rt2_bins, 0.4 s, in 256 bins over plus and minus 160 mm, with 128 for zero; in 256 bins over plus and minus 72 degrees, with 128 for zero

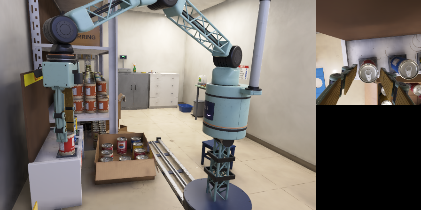R 962 443 985, 0 0 -100, -22 -97 0, 65. Base. Camera 869 1215 1244, -29 -93 -21, -96 29 4

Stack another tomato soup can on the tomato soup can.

0 98 121 157 128 128 125 168 128 128 128
